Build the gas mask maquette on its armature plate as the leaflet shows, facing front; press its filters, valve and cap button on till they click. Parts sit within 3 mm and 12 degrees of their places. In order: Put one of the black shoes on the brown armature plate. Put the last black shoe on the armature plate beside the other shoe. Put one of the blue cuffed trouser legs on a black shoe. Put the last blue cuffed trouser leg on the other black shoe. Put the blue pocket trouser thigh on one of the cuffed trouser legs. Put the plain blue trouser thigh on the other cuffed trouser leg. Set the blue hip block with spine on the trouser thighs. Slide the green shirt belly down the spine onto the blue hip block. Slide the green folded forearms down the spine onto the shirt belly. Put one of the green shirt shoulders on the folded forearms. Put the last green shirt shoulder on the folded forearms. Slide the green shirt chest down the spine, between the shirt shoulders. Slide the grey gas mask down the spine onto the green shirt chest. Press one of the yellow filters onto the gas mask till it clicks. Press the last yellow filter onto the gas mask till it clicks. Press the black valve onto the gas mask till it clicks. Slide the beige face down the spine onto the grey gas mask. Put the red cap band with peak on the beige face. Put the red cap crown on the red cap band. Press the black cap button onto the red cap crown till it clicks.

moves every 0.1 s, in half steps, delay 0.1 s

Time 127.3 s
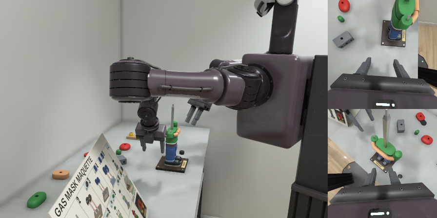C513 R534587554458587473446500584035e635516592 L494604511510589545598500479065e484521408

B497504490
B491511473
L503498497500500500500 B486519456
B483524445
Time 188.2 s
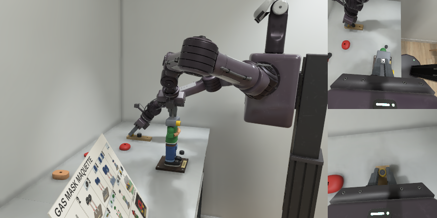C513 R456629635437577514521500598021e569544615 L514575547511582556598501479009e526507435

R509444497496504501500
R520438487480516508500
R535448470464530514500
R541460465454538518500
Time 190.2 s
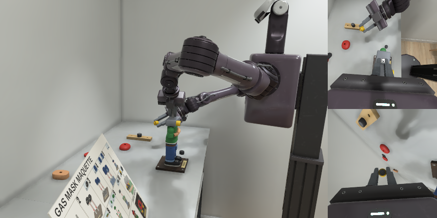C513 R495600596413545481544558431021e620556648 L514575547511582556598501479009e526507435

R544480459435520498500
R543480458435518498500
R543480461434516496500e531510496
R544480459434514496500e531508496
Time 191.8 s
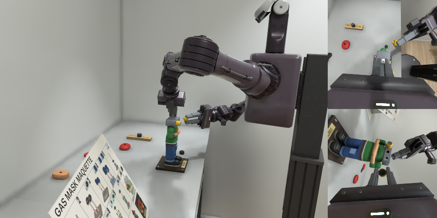C513 R531584561410505456505403478021e648566643 L514575547511582556598501479009e525506436

R518488475466496493500
R502492479479498495500
R489496483490498498500
R489498488
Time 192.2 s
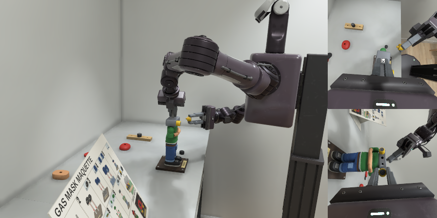C513 R533582556411500454500400499021e648569641 L514575547511582556598501479009e525506436

R497498497500500500500
hold
hold
hold
R503500500
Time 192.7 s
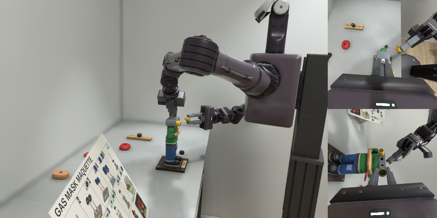C513 R531582555412500453500400500021e647571640 L514575547511582556598501479009e525506436

hold
R500500500
hold
R501500501
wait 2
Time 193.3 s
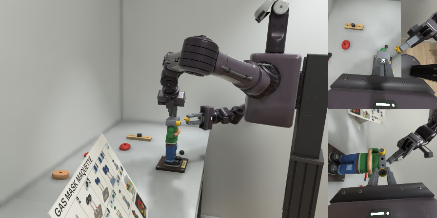C513 R531583555412500453500400500021e647571640 L514575547511582556598501479009e525506436

R491498481
R480498464
R474498464
R476498474
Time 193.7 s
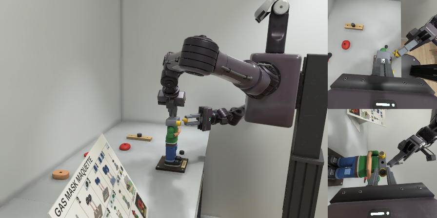C513 R528582550412499453501400500021e644575637 L514575547511582556598501479009e525506436

R478498488
R484498501
R491498503
hold
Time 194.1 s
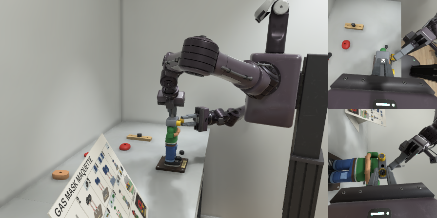C513 R524582548412500453500400500021e639579634 L514575547511582556598500480009e525507435

hold
hold
R487498501
R480498502
R474498502
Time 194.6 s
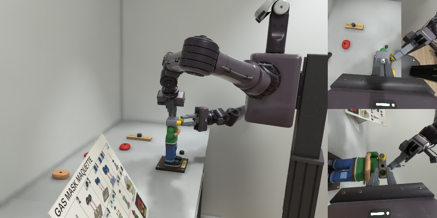C513 R523582549412500453500400500021e639579634 L513575547511582556598500480009e525507436

R473498500
R470500500
R470500500
hold
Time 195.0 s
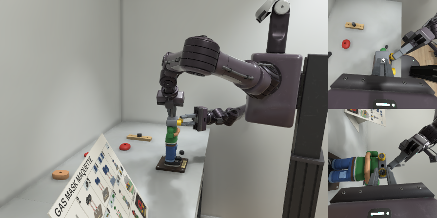C513 R523582549412499453501400500022e638579634 L513575547511582556598499481009e525507436

R476500501
R483500499
R493500498
R497500497e491500503
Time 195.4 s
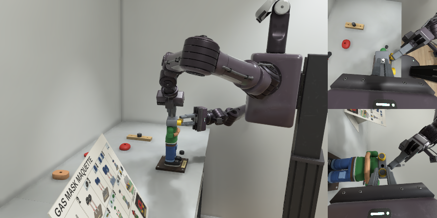C513 R522582549412499453501400500021e638579634 L513575547511582556598499481009e525507436

R499500499
R499498499
hold
hold
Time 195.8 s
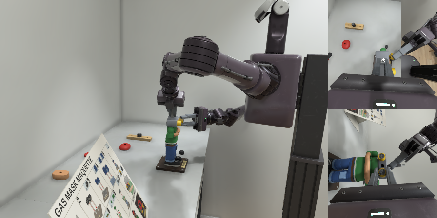C513 R523582549412500453500400500021e638579635 L513575547511582556598500480009e525507435

R501498499
R504498499
R504500499
hold
hold
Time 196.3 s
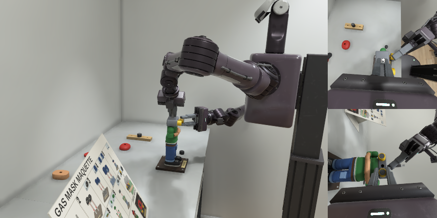C513 R523582549411499453501400500021e638578635 L514575547511582556598501479009e525507436

hold
R500500500
R497498500
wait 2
R499500501
R497498503
hold
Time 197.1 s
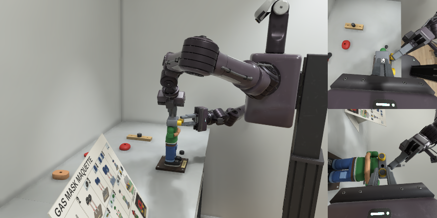C513 R523582549412500453500400500021e638579635 L514575547511582556598501480009e525507436

R496500501
hold
R497498503
hold
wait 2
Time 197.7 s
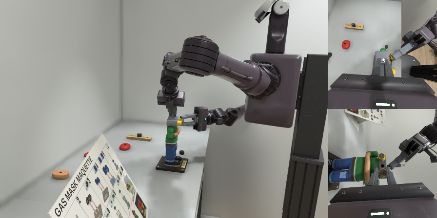C513 R523582549412500453500400500021e638578635 L514575547511582556598501480009e525507436

R500500503
R500500506
R498500504501500499500
R497500506
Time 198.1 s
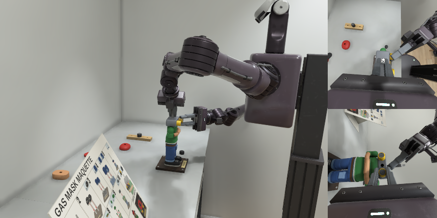C513 R522582549412499452501400500021e638578635 L514575547511582556598501479009e525507436

R497500506500500500500
R496500504500500500500
R496500504500500500500
R496500504500498500500
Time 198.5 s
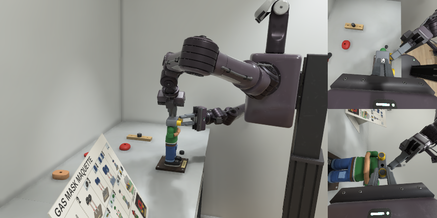C513 R522582549413500451500400500021e637578636 L514575547511582556598501480009e525507436

hold
R494498503500500500500
R496498501500500500500
R496498501500500500500
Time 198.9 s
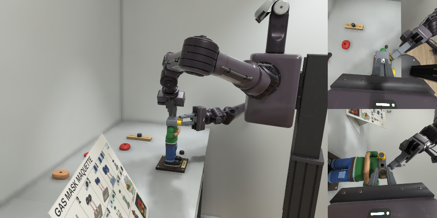C513 R522582549414500449500400500021e637577636 L514575547511582556598500480009e525507436

R497498503500498500500
R503498500500500500500 L503498500500500500500
hold
hold
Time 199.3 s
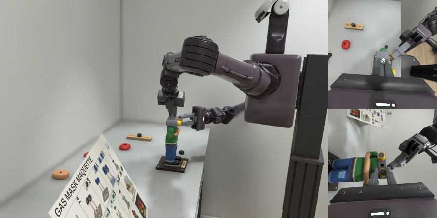C513 R522582549415500448500400500021e637576637 L514575547511582556598500480009e525507436

hold
hold
R496498504501508501500
R490498507500512503500
R484498506499510501500
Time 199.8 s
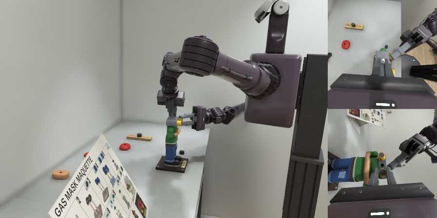C513 R522582549414500450500400500021e637577636 L513575547512582556598500480009e525507436

R480498508
R478498509
R478500509501506501500
hold
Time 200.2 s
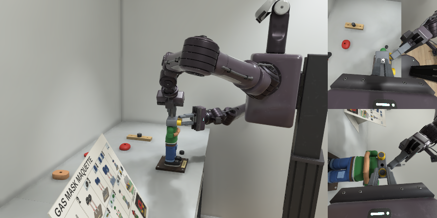C513 R521582550413500451500400501021e637578635 L513575547512582556598499480009e525507436

R481500506
R490500504
R501500501
R507500499
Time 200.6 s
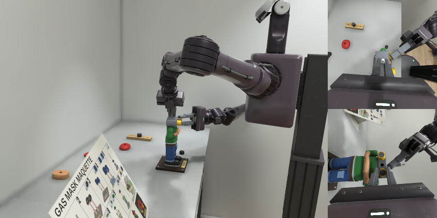C513 R521582550412499452501400500021e637578635 L513575547512582556598499480009e525507436

R507500496
R506500497
hold
R504500499
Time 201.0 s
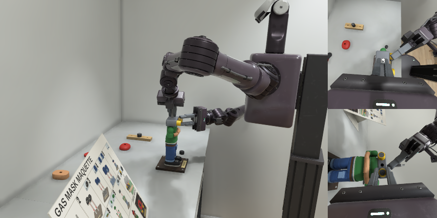C513 R522582549411499454501400500021e638579634 L513576547511582556598500480009e525507436

hold
hold
hold
R496498504
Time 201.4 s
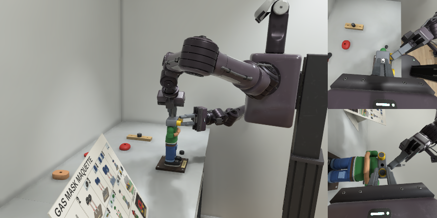C513 R522582549411499454501400500021e638579634 L514576547511582556598501480009e525507436

R486498508
R481498509
R478498509
R476498509
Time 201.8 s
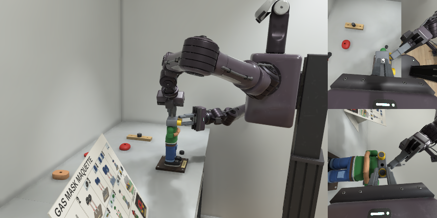C513 R521582550412499452500400500021e637579635 L513575547512582556598500480009e525507436

R474498508
R474498508
R477498508
R488500505
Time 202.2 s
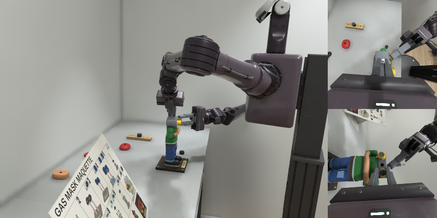C513 R521582550413500451500400500021e637579635 L513575547512582556598499481009e525507436

R501500501
R506500497
R509500495
R507500496
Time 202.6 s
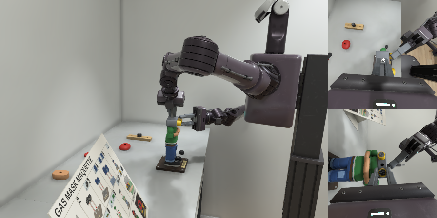C513 R522582549412499453501400500021e638579634 L513576547511582556598500480009e525507436

hold
hold
R494498503
R486498508e483496505
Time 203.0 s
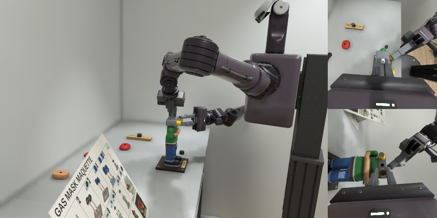C513 R522582549411499454501400500021e638580634 L514576547511582556598501480009e525507436

R477498510
R473498509
R471498510
R470498509
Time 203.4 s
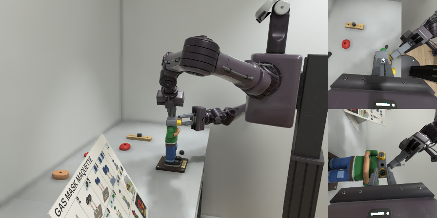C513 R521582550413499451500400500021e637578635 L513575547512582556598499481009e525507436

R470498509
R474498508
R486500505
R501500501
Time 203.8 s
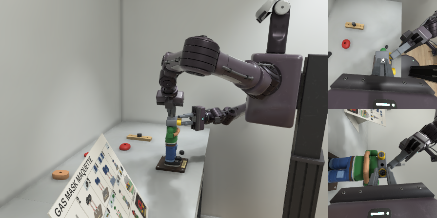C513 R521582550413500451500400500021e636578635 L513575547512582556598499481010e525507436

R507500499
R510500496
hold
R506500497
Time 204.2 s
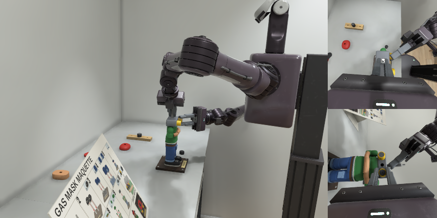C513 R522582549411499454501400500021e638579634 L513576547511582556598500480009e525507436

hold
hold
R503500500500500500511
hold
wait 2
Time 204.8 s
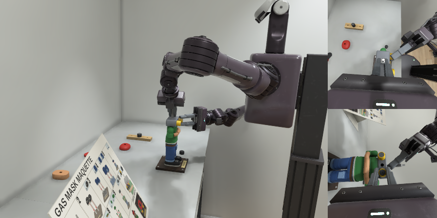C513 R522582549411499454501400500021e638579634 L514575547511582556598501480009e525507436

hold
hold
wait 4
R503496500
hold
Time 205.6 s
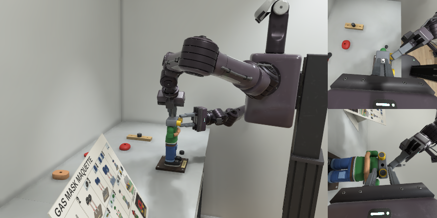C513 R522582549411499454501400500032e638579634 L514575547511582556598500480009e525507436

hold
hold
R521500516503500500500
R533500535507502502500
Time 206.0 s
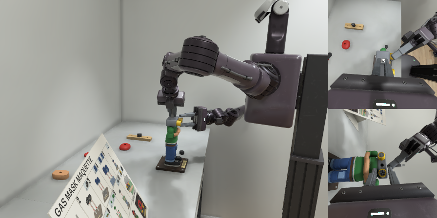C513 R522582549411499454501400500032e638579634 L514575547511582556598500480009e525507436

R505504561520504504500
R466508581534506507521e492460532
R436508592544508506500e473464530
R423510593549510506500e464472523
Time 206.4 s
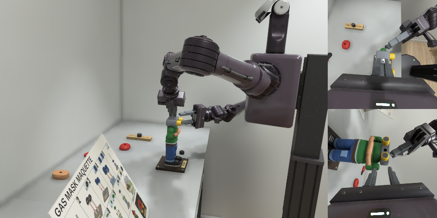C513 R520584564410505458504402481032e642572640 L514575547511582556598501480009e525507436

R425512586558508506500
R435514577562506505500
R447516566564506504500
R457516556565504502500
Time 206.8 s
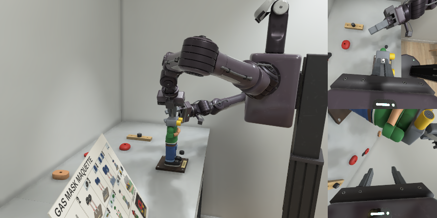C513 R504587582407517468506420440053e634566644 L514575547512582556598500480009e525507436

R464518547565502500500
R467518541567500498500
R472516537567498495500e460480507
R476516536565496494500
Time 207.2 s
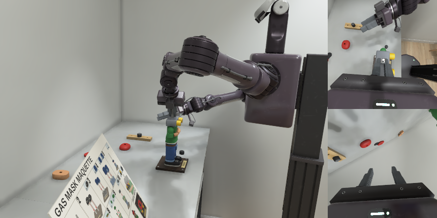C513 R495591592407531481505459409053e627564646 L514575547511582556598500480009e525507436

R478516532564492493500
R481518529564492490500
R483518526564490487500
R485516525563488485500e456476500
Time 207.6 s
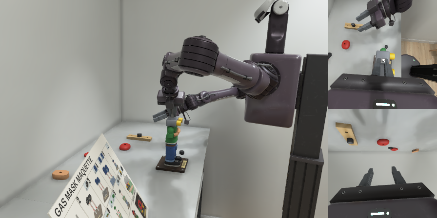C513 R490595599410543494510507401053e619560646 L514575547511582556598500480009e525507436

R485516528561486484500e455474498
R485516528562484481500e451476494
R486518526560482480500e451478491
R486516526559482478500e449476490
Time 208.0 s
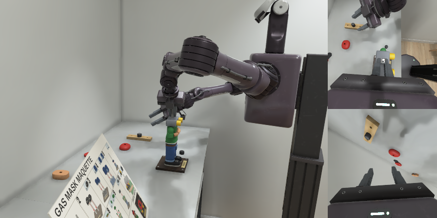C513 R486599605416554507525550417053e610554646 L514575547511582556598500480009e525507436

R485516525557480477500
R485514525555480474500
R488516525553478472500
R488516525554476469500
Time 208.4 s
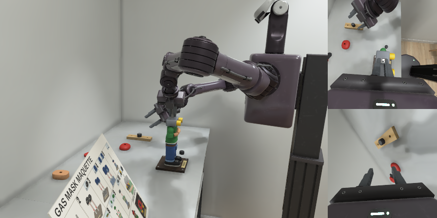C513 R482603611425563520547572450053e599549644 L514575547512582556598500480009e526507435

R488516525552474468500
R486514526548474466500e443468468
R488514525548474464500
R488512525547474462500
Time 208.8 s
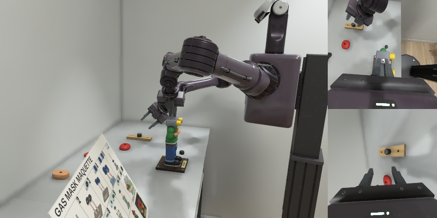C513 R479607617437570533572569491053e588543638 L514575547511582556598500480009e526507435

R488514525543472461500
R488514525541470459500
R489514524537472460500
R491512522533474462500
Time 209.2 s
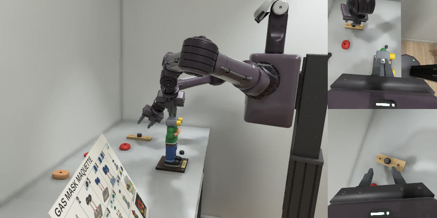C513 R475611622450575544587541528053e576538628 L514576547512582556598500480009e526507435

R492510521530476464500
R494510517524478467500
R497516514518482472500
R498524513514486479500
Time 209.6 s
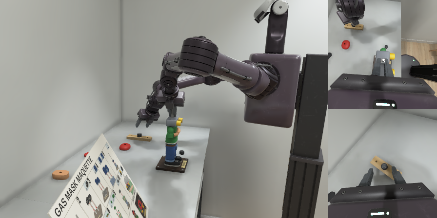C513 R473614626462577552587509549053e567536616 L514576547512582556598500480009e526507435

R500528506509492489500
R503528503
R504516502
R504504502500500500500
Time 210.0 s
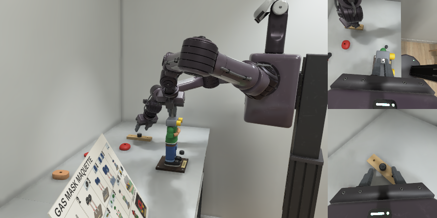C513 R472620628466576554584500554053e565539608 L514576547512582556598500480009e526507435

hold
hold
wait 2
R506498500
hold
